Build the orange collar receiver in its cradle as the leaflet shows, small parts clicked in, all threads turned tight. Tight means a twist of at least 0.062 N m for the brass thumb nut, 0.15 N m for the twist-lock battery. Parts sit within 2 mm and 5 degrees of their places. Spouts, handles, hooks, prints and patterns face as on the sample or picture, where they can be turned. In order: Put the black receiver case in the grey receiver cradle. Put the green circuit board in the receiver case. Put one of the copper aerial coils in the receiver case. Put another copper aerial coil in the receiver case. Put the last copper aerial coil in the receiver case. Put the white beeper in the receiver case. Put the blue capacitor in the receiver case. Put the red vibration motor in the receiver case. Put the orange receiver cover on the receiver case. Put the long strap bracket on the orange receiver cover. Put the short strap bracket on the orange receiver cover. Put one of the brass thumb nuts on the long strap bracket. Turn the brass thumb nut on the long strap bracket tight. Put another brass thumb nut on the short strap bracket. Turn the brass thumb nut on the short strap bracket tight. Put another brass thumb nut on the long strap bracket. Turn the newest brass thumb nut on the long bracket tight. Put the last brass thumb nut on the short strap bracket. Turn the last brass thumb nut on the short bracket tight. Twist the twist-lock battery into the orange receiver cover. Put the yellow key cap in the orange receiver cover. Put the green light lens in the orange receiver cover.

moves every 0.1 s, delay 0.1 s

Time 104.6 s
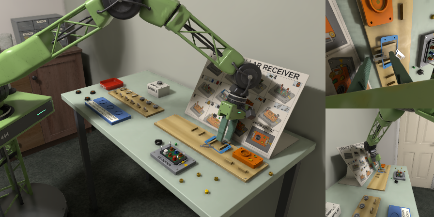C528 R551649461475595482430469436047e470528485

R499503499500500500491
R500503499
hold
R499501500
R500501500501500500461
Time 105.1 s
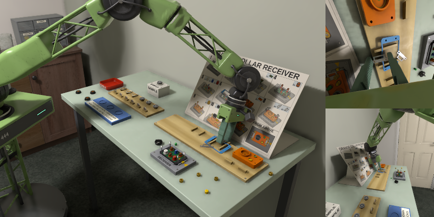C528 R551651461475595482430469435038e470528485

R500500500
R500500500500500500500
hold
hold
hold
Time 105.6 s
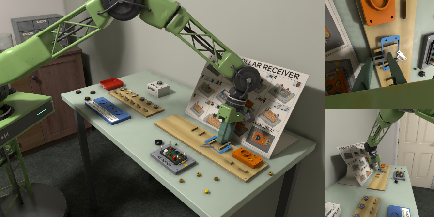C528 R550651461475595482430470435036e470528485

hold
R500497500
R500493500
R500486500
R499481500
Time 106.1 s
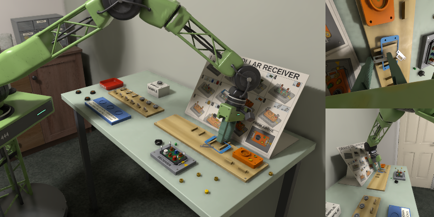C528 R550650461475595482430470435036e470527485

R491479500501501498500
R482482501503501495500
R470489501506502491500
R462496502508503488500
R458501502509503487500
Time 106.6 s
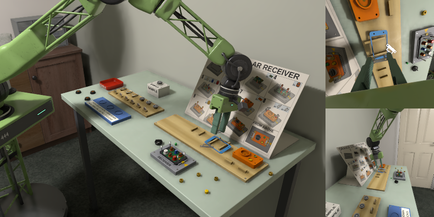C528 R543641461482597487427478435036e461514484

R460506503509503488500
R471515501507502492500
R483521500504501496500
R494522501
R498516500
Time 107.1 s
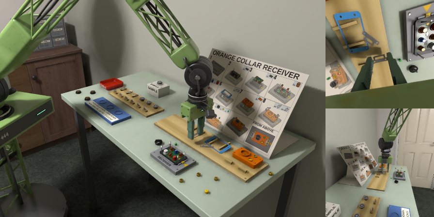C528 R526647462500600500422499437036e448499478

R500510500
R500506500
hold
hold
R500500500500500500510
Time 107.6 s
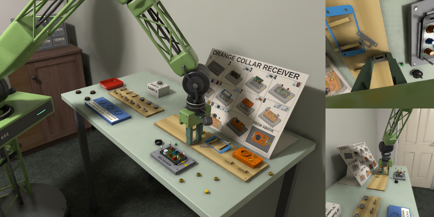C528 R525652462500600500422500437036e450502478

R500500499500500500507
hold
hold
hold
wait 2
R501493500
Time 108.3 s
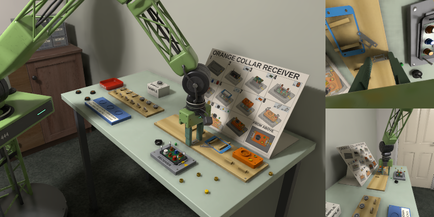C528 R525652462500600500422500437043e450502478

R501485500500503500500
R505482497500513500500
R510485493500525500515
R514492491500534500500
R515496490500538500500
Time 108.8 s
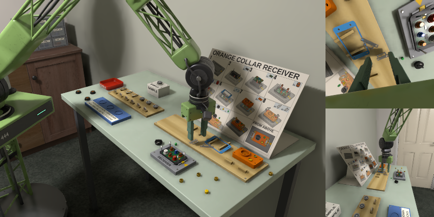C528 R528645460500600500409500459047e448500478

R516501490500538500500
R515502490500536500500
R511504493500527500500
R507506496500517500500
R503504498500508500500
